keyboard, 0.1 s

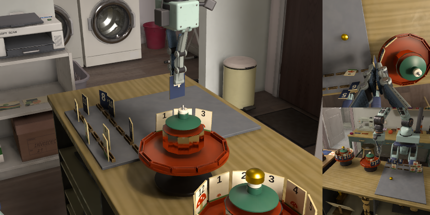R 28 354 994, -1 100 0, 53 1 -85, 2. Base. Camera 582, -1 40 92, 100 3 0

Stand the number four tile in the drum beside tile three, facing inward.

> d9 r1 s4 q7 x2
